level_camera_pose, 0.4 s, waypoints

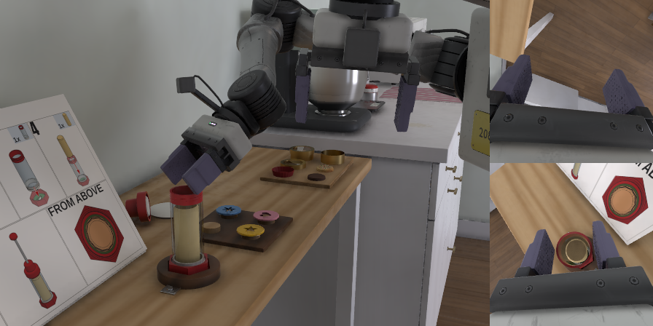R -94 268 868, -65 58 -50, -61 0 79, 52. L 113 126 634, -6 100 8, 99 7 -14, 94. Base. Camera 1312, 0 28 96, 100 1 0
R477567467435558450439500579052 L528531409494600508599507486094 B500500500

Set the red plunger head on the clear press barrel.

R477564472445571455422476557052
